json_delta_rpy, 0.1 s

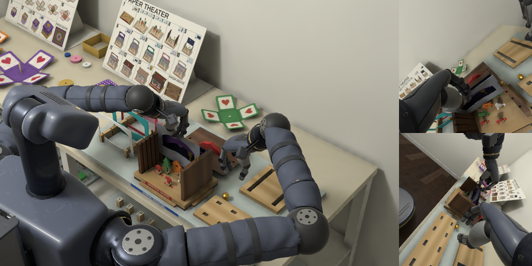R 528 -160 993, 0 0 -100, 13 99 0, 28, tips 15 25 125, 24 68 126, 6 68 125, -10 40 66, -22 39 59. L 573 63 991, 10 2 -99, -98 17 -9, 0, tips 14 -41 124, 24 -53 125, 6 -52 125, -10 -43 56, -22 -42 51. Base. Camera -488 -757 2066, 64 45 -62, 57 -82 -1

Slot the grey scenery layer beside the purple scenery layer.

{"left": {"position": {"x": -0.5, "y": 0.2, "z": -8.1}, "rotation": {"roll": 0.2, "pitch": -0.2, "yaw": 0.0}}}
